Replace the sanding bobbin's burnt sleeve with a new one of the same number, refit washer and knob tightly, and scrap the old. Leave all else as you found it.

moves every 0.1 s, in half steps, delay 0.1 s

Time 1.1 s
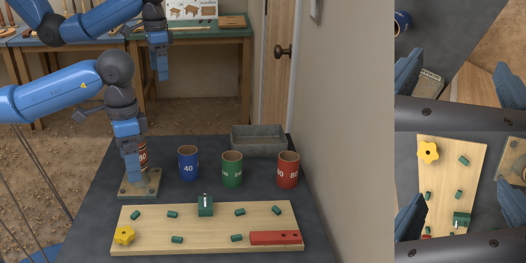C529 R457619425500600500469500595094e379578429 L467597515500600500469500595094e392564525

hold
B500502498
B500506494
B500512488
R499498503 B500519481
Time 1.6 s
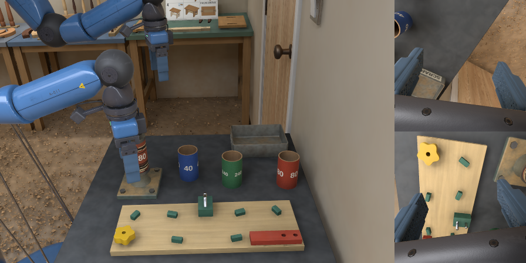C529 R456619424500600500470500595094e378578430 L467597514500600500470500595094e392564526

B500526475
B500532470
B500536465
B500541459
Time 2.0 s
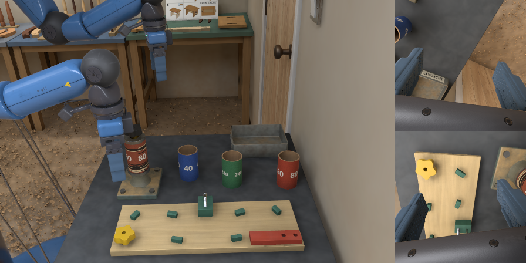C529 R448619427500600500478500598094e372578438 L467597515500600500478500598094e393564532

B500545454
B501550450
B502553447
B502556444
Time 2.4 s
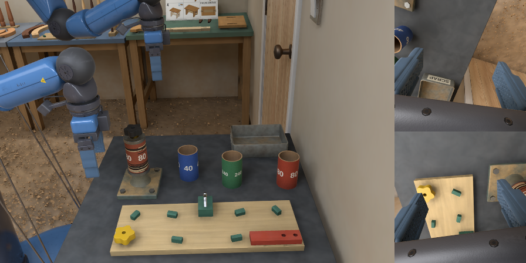C529 R434619432500600500492500600094e361578453 L465597516500600500492500600094e394564543

B501559442
B501561440
B502562438
B503563437
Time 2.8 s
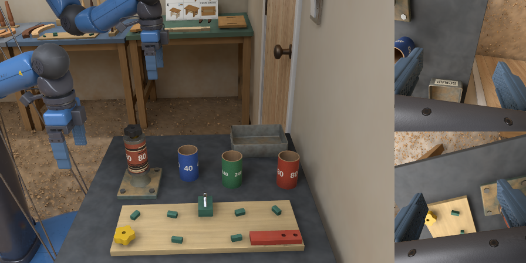C529 R418619442500600500510500599094e350578475 L464597519500600500511500599094e399564558

B502563437
B502562438
B502561439
B502560441
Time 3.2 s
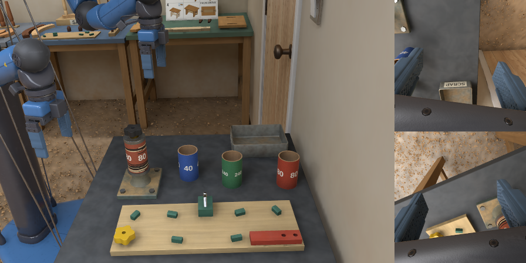C529 R403619454500600500529500596094e343578500 L464597521500600500529500596094e407564572

B501557443
B501554446
B501550450
B501546454
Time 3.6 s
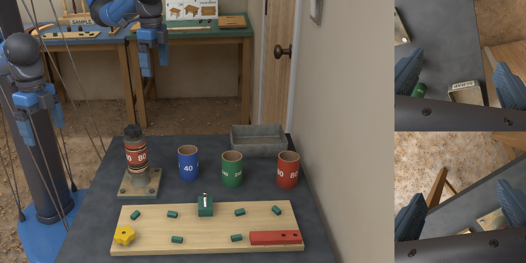C529 R392619468500600500545500589094e341578524 L464597524500600500546500589094e417564583

B500542458
B500538463
B500532468
B500526474
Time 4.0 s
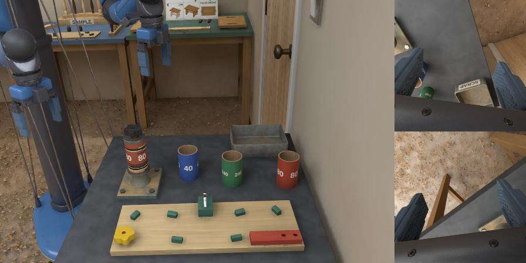C529 R387619478500600500555500583094e342578541 L464597525500600500555500583094e426564590

B500520480
B500514486
B500508492
B500503496
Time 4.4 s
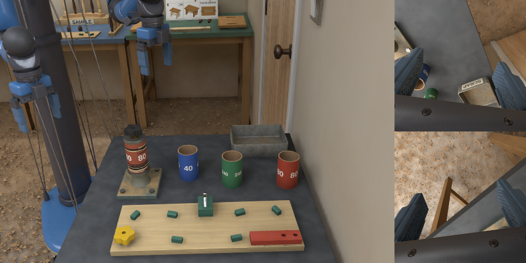C529 R384619484500600500561500579094e344578550 L464597526500600500561500579094e430564593

B502505493
B504512483
B508521473
B511529464
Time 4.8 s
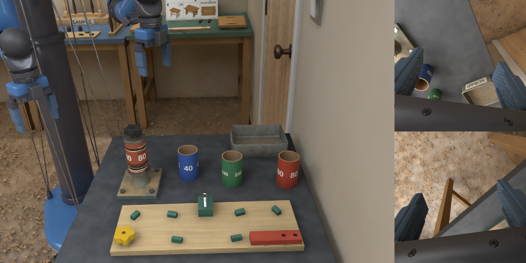C529 R382619484500600500564500577094e345578552 L463597523500600500564500577094e432564593

B514535456
B516541447
B519546440
B521549434
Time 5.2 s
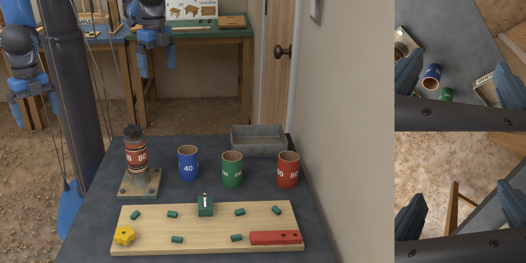C529 R380619492500600500574500567094e351578563 L466597518500600500574500567094e443564592

B523552429
B525555425
B526557423
B526558422
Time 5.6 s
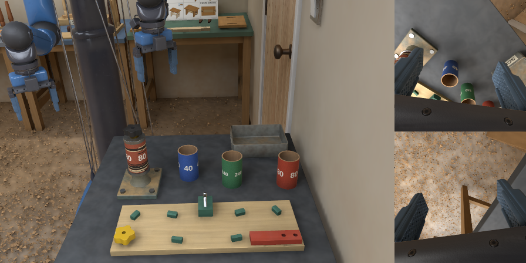C529 R376619501500600500587500549094e364578577 L466597508500600500587500549094e460564585

B525559422
B525558423
B525556425
B524553428
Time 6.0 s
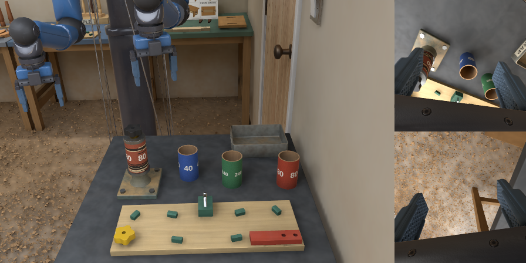C529 R376619512500600500596500529094e382578589 L466597499500600500596500529094e478564574

B521549433
B519545439
B517540447
B514534454
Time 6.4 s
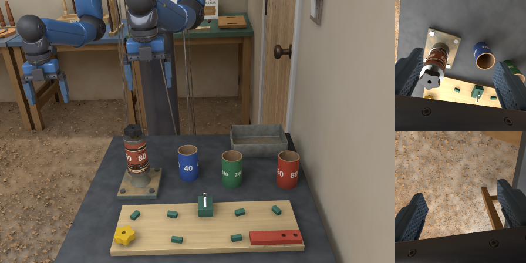C529 R378619522500600500600500507094e399578595 L462597489500600500600500507094e490564561

B511528462
B508522471
B505514482
B502506492
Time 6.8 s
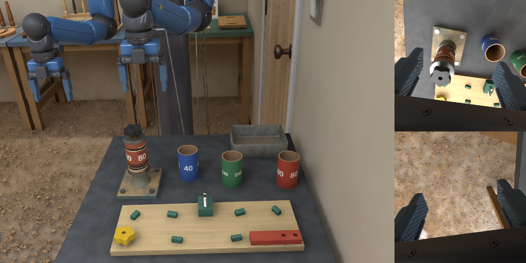C529 R379619526500600500600500496094e410578598 L460597485500600500600500496094e495564552

hold
hold
R516498486500504500478 L522506503494504500500
R541494466500510500500 L556514501490508501500
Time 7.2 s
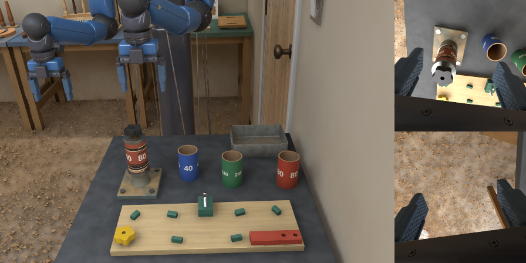C529 R379619527500600500600500495094e411578598 L459597485500600499600500495094e496564552

R564490447500516500500 L585522501484512504500
R578490434500518500500 L603526501480514503500
R583490430500518500500 L607528502480514503500
R583490430499520498500 L599526503480514503500
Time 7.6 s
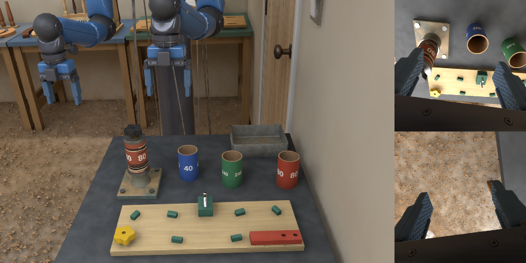C529 R394617514499600500599501483073e410578591 L479602486497599487599501486094e506571562

R581490430499522498500 L578520504484512502500
R579490431499520498500 L554514504489508500500
R581490429499520498500 L528508501493504498500
R581490429499520498500
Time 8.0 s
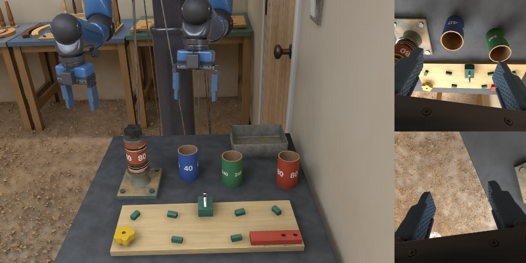C529 R412615499500600500595500468072e412576578 L494606486494597476597500478094e515575573

R583490428498520501500
R583488428498520501500 L500500500
R583488430499520498500
R581488430499520498500
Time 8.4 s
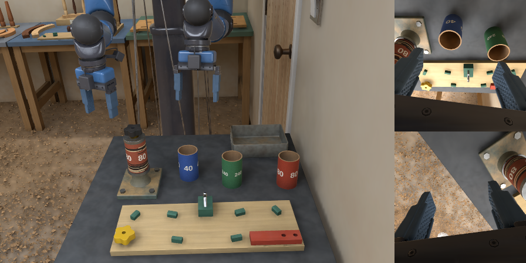C529 R430613483499600500589501454072e418570562 L495607486495597476597500477094e515576574

R578490432499520498500
R574490435497518499500
R560492449498514501500
R542494464500510500500
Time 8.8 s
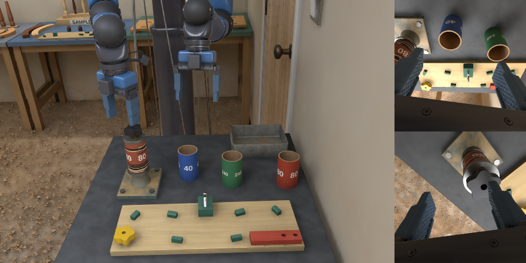C529 R448611468500600500581500441072e426560547 L495607486495597476597500478094e515576574

R521496482499506498500
hold
hold
hold
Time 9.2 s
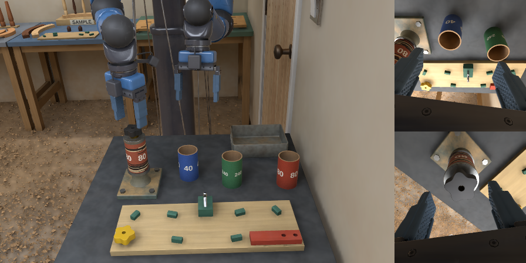C529 R452611465500600500579500438072e429555541 L495607486495597476597500478094e515576574

hold
hold
hold
L501500497
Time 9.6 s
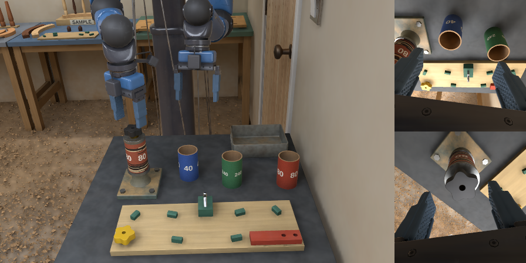C529 R451611465500600500579500438072e429555542 L495607486495597476597500478094e515576574

hold
hold
hold
R502520499
R506542498
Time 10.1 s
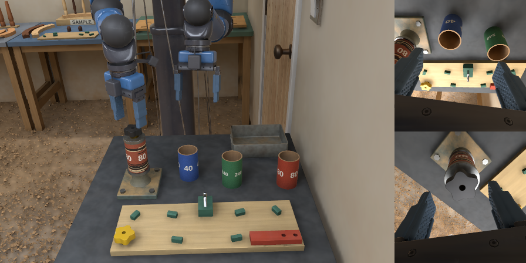C529 R451611465500600500579500438072e429555542 L495607486495597476597500478094e515576574

R504546499
R502536499
R500520500
hold
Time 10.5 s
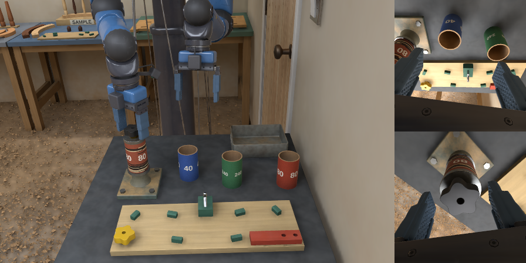C529 R452619465500600500579500438072e430554541 L495607486495597476597500478094e515576574

hold
hold
R500500500500502500500
R500500500500502500460
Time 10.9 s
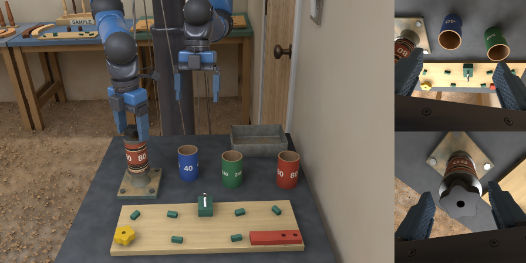C529 R452620465500600500579500438072e430554541 L495607486495597476597500478094e515576574

hold
hold
hold
hold
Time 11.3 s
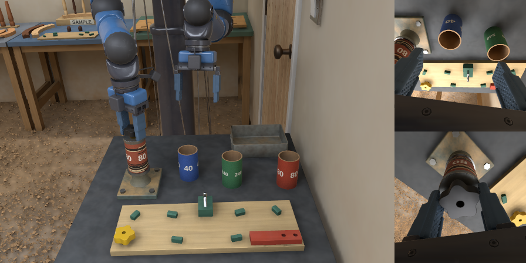C529 R452620464500600500578500438044e430554541 L495607486495597476597500478094e515576574

R501498502
R501498502500476500500
R501498502500434500500
R501498502500408500500
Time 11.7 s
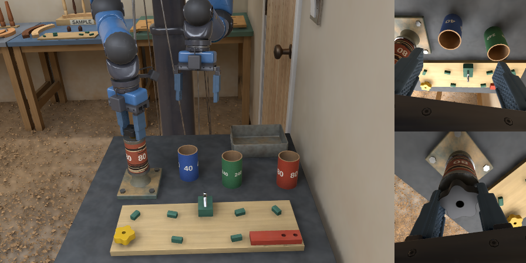C529 R452620464500600500586500449044e430554541 L495607486495597476597500478094e515576574

R501498502500400500500
R499498503500398500500
R499498503500396500500
R497498503500398500500
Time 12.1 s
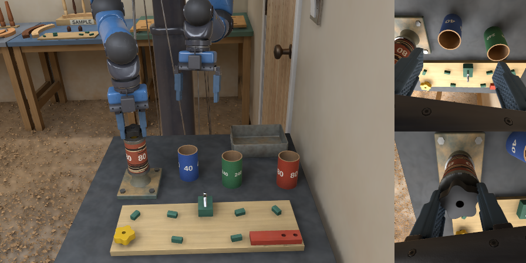C529 R453620464500600500597500523044e430554541 L495607486495597476597500478094e515576574

R496498501500398500500
R496498501500398500500 L499498503
R496498501500398500500
R496498499500398500500
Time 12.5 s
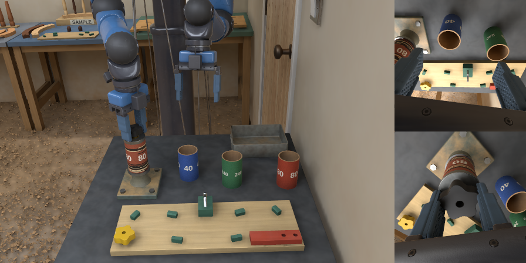C529 R453620465500600500561500579044e430554541 L495607486495597476597500478094e515576574

R494498500500398500500
R494498500500398500500
R493498498500400500500
R495498498500398500500
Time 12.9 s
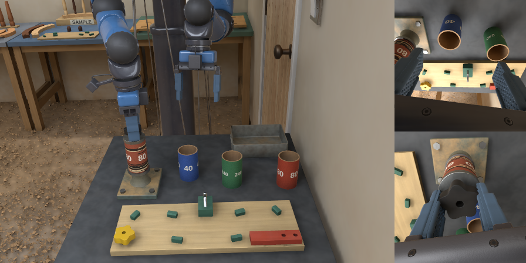C529 R453620465500600500478500598044e430554541 L495607486495597476597500478094e515576574

R494498496500398500500
R494498496500398500500
R494498496500398500500
R494498496500398500500
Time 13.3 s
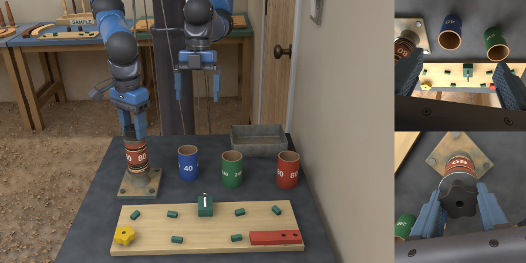C529 R453620465500600500422500562044e430554541 L495607486495597476597500478094e515576574

R496498495500398500500
R496498495500422500500
R498498494500464500500
hold
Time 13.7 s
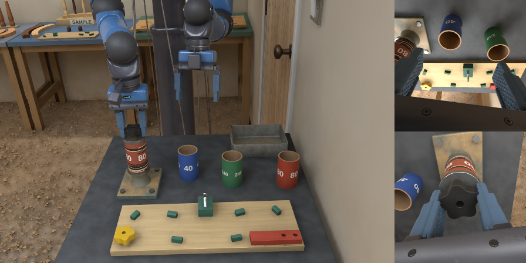C529 R452620465500600500400500493044e430555541 L495607486495597476597500477094e515576574

R498498494
hold
R498498494500500500513
hold
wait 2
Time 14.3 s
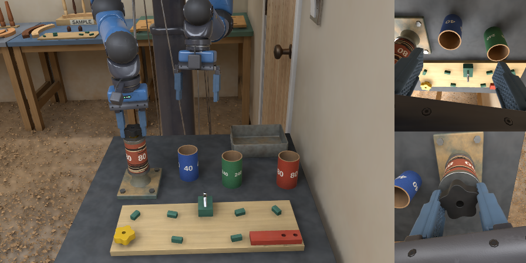C529 R452620465500600500400500491044e430555541 L495607486495597476597500478094e515576574

hold
hold
R500498500500526500500
R501498502500568500500
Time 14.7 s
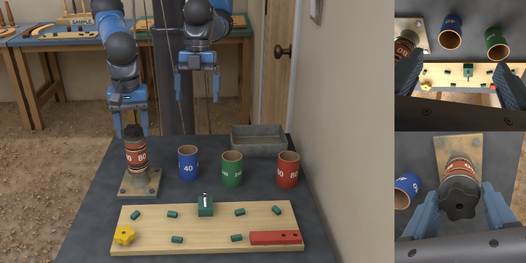C529 R452620464500600500400500492057e430554541 L495607486495597476597500478094e515576574

R501498502500596500500
R500500500500604500500
R500500500500606500500
R500500500500606500500
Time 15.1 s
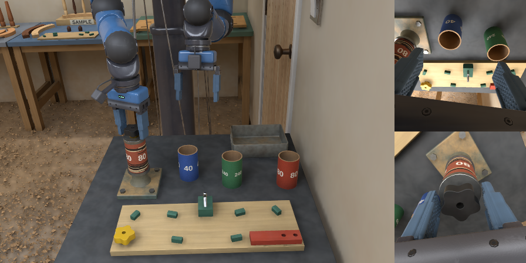C529 R452620465500600500415500553057e430554541 L495607486495597476597500478094e515576574

R500500500500606500500
R500500500500606500500
R501498502500606500500
R501498502500606500500
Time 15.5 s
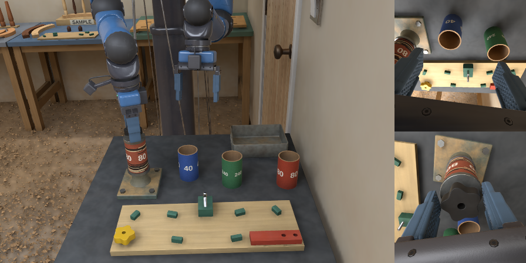C529 R452620464500600500480500598057e430554541 L495607486495597476597500478094e515576574

R500500500500606500500
R500500500500606500500
R500500500500606500500
R501500502500606500500
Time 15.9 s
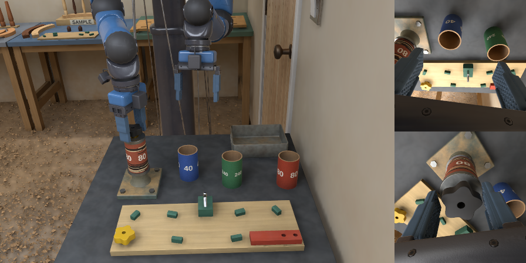C529 R452620465500600500548500588057e430554541 L495607486495597476597500478094e515576574

R501498502500604500500
R500498500500604500500
R500500500500606500500
R500500500500606500500
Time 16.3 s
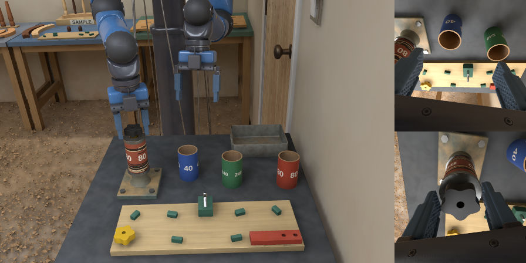C529 R452620465500600500599500516057e430554541 L495607486495597476597500478094e515576574

R500500500500606500500
R500498500500606500500
R501498502500606500500
R501498502500606500500
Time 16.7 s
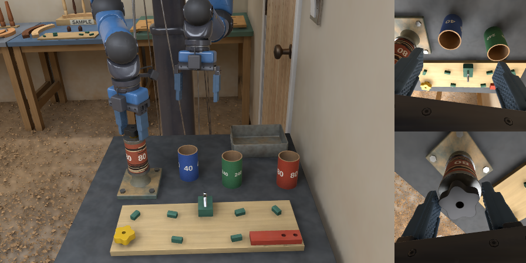C529 R452620465500600500585500448057e430554541 L495607486495597476597500478094e515576574

R501500502500606500500
R500500500500606500500
R500500500498606501500
R500500500498604501500
